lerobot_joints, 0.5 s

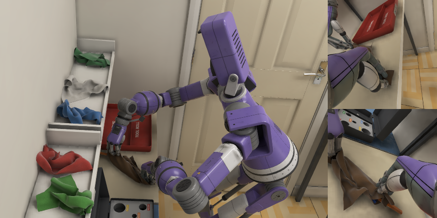R joints 72 27 -45 88 62 -69 -26, 552 -53 68, 0 0 -100, 45 89 0, 0, tips 13 41 126, 22 51 126, 4 52 126, -13 47 122. L joints 100 50 -110 122 35 -35 38, 391 63 16, 0 0 -100, -53 85 0, 6, tips 15 -35 124, 21 -55 125, 4 -57 125, -13 -51 122. Torso joints 377. Base. Camera 472 1266 1305, -7 -80 -59, -100 1 9
{"right_j1.pos": 72.3, "right_j2.pos": 26.9, "right_j3.pos": -44.7, "right_j4.pos": 88.2, "right_j5.pos": 62.4, "right_j6.pos": -68.9, "right_j7.pos": -25.6, "right_grip.pos": 0, "right_thumb_x.pos": 13.4, "right_thumb_y.pos": 41.5, "right_thumb_z.pos": 125.8, "right_index_x.pos": 22.1, "right_index_y.pos": 51.5, "right_index_z.pos": 126.0, "right_middle_x.pos": 3.7, "right_middle_y.pos": 52.5, "right_middle_z.pos": 126.0, "right_ring_x.pos": -12.8, "right_ring_y.pos": 47.0, "right_ring_z.pos": 122.0, "left_j1.pos": 99.9, "left_j2.pos": 50.0, "left_j3.pos": -110.2, "left_j4.pos": 121.6, "left_j5.pos": 34.5, "left_j6.pos": -35.4, "left_j7.pos": 37.8, "left_grip.pos": 6, "left_thumb_x.pos": 14.6, "left_thumb_y.pos": -34.7, "left_thumb_z.pos": 123.9, "left_index_x.pos": 21.1, "left_index_y.pos": -54.8, "left_index_z.pos": 125.0, "left_middle_x.pos": 3.9, "left_middle_y.pos": -56.5, "left_middle_z.pos": 125.0, "left_ring_x.pos": -12.7, "left_ring_y.pos": -50.7, "left_ring_z.pos": 121.7, "t1.pos": 376.5, "forward.pos": 0.0, "left.pos": 0.0, "turn_left.pos": 0.0}

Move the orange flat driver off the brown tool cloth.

{"right_j1.pos": 72.7, "right_j2.pos": 26.9, "right_j3.pos": -44.6, "right_j4.pos": 88.7, "right_j5.pos": 62.0, "right_j6.pos": -69.4, "right_j7.pos": -24.5, "right_grip.pos": 0, "right_thumb_x.pos": 16.8, "right_thumb_y.pos": 64.9, "right_thumb_z.pos": 117.3, "right_index_x.pos": 19.6, "right_index_y.pos": 37.8, "right_index_z.pos": 120.6, "right_middle_x.pos": 4.4, "right_middle_y.pos": 45.7, "right_middle_z.pos": 122.4, "right_ring_x.pos": -12.8, "right_ring_y.pos": 47.3, "right_ring_z.pos": 121.6, "left_j1.pos": 99.8, "left_j2.pos": 49.9, "left_j3.pos": -110.2, "left_j4.pos": 121.5, "left_j5.pos": 34.5, "left_j6.pos": -35.4, "left_j7.pos": 37.8, "left_grip.pos": 7, "left_thumb_x.pos": 14.8, "left_thumb_y.pos": -34.4, "left_thumb_z.pos": 124.0, "left_index_x.pos": 20.4, "left_index_y.pos": -54.8, "left_index_z.pos": 124.8, "left_middle_x.pos": 3.7, "left_middle_y.pos": -57.0, "left_middle_z.pos": 124.9, "left_ring_x.pos": -12.7, "left_ring_y.pos": -50.8, "left_ring_z.pos": 121.6, "t1.pos": 376.5, "forward.pos": 0.0, "left.pos": 0.1, "turn_left.pos": 0.0}
